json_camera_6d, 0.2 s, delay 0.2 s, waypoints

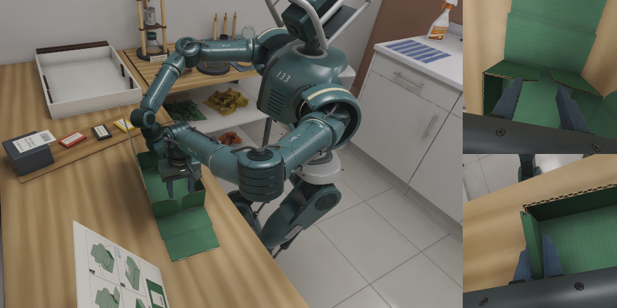R -211 16 1166, 32 61 72, 40 61 -69, 9. L -151 111 961, -8 77 64, -92 19 -34, 49. Base. Camera 1614, 7 -77 -64
{"right": {"position": [-0.211, 0.016, 1.166], "rotation": [0.861, -0.506, 0.050, 0.397, 0.607, -0.689], "gripper": 0.009}, "left": {"position": [-0.151, 0.111, 0.961], "rotation": [0.385, 0.614, -0.689, -0.919, 0.190, -0.345], "gripper": 0.049}, "base": [0.000, 0.000, 0.000]}

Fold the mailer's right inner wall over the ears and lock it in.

{"right": {"position": [-0.210, 0.031, 1.179], "rotation": [0.847, -0.532, 0.018, 0.396, 0.607, -0.689], "gripper": 0.008}, "left": {"position": [-0.154, 0.115, 0.962], "rotation": [0.380, 0.615, -0.691, -0.922, 0.195, -0.334], "gripper": 0.049}, "base": [0.000, 0.000, 0.000]}
